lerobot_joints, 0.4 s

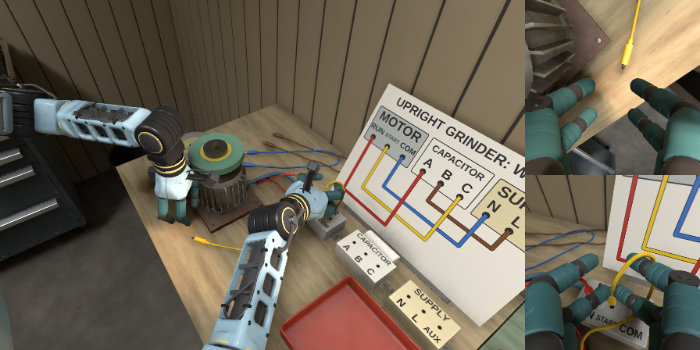R joints 25 5 -36 75 -17 -35 127, 664 -41 909, 89 19 -42, 23 -97 3, 27, tips 19 -21 131, 19 22 131, -19 8 127, -19 -9 127. L joints 43 39 -63 111 55 -97 101, 400 137 886, -2 1 -100, -77 -64 1, 34, tips 19 25 131, 19 -25 131, -19 -25 131, -19 25 131. Torso joints 763. Base. Camera 247 -320 1453, 45 53 -72, 75 -66 -2
{"right_j1.pos": 24.9, "right_j2.pos": 4.9, "right_j3.pos": -36.1, "right_j4.pos": 75.4, "right_j5.pos": -16.7, "right_j6.pos": -34.5, "right_j7.pos": 126.8, "right_grip.pos": 24, "right_thumb_x.pos": 18.6, "right_thumb_y.pos": -21.4, "right_thumb_z.pos": 130.9, "right_index_x.pos": 18.6, "right_index_y.pos": 21.7, "right_index_z.pos": 131.1, "right_middle_x.pos": -18.6, "right_middle_y.pos": 8.0, "right_middle_z.pos": 127.0, "right_ring_x.pos": -18.6, "right_ring_y.pos": -9.4, "right_ring_z.pos": 127.5, "left_j1.pos": 42.8, "left_j2.pos": 39.0, "left_j3.pos": -63.2, "left_j4.pos": 110.8, "left_j5.pos": 55.4, "left_j6.pos": -97.1, "left_j7.pos": 101.3, "left_grip.pos": 31, "left_thumb_x.pos": 18.5, "left_thumb_y.pos": 25.4, "left_thumb_z.pos": 131.2, "left_index_x.pos": 18.6, "left_index_y.pos": -25.2, "left_index_z.pos": 131.0, "left_middle_x.pos": -18.6, "left_middle_y.pos": -25.4, "left_middle_z.pos": 131.2, "left_ring_x.pos": -18.6, "left_ring_y.pos": 25.5, "left_ring_z.pos": 131.1, "t1.pos": 763.0, "forward.pos": 0.0, "left.pos": 0.0, "turn_left.pos": 0.0}

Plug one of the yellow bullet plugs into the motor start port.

{"right_j1.pos": 24.5, "right_j2.pos": 4.0, "right_j3.pos": -35.5, "right_j4.pos": 72.8, "right_j5.pos": -18.4, "right_j6.pos": -32.2, "right_j7.pos": 127.6, "right_grip.pos": 24, "right_thumb_x.pos": 18.6, "right_thumb_y.pos": -21.9, "right_thumb_z.pos": 131.7, "right_index_x.pos": 18.6, "right_index_y.pos": 21.4, "right_index_z.pos": 131.4, "right_middle_x.pos": -18.6, "right_middle_y.pos": -6.2, "right_middle_z.pos": 119.3, "right_ring_x.pos": -18.6, "right_ring_y.pos": 5.0, "right_ring_z.pos": 119.8, "left_j1.pos": 42.8, "left_j2.pos": 38.9, "left_j3.pos": -63.2, "left_j4.pos": 110.6, "left_j5.pos": 55.4, "left_j6.pos": -97.1, "left_j7.pos": 101.2, "left_grip.pos": 31, "left_thumb_x.pos": 18.5, "left_thumb_y.pos": 25.8, "left_thumb_z.pos": 131.1, "left_index_x.pos": 18.6, "left_index_y.pos": -25.6, "left_index_z.pos": 130.9, "left_middle_x.pos": -18.6, "left_middle_y.pos": -25.3, "left_middle_z.pos": 131.2, "left_ring_x.pos": -18.6, "left_ring_y.pos": 24.8, "left_ring_z.pos": 130.5, "t1.pos": 763.0, "forward.pos": 0.1, "left.pos": 0.0, "turn_left.pos": 0.0}
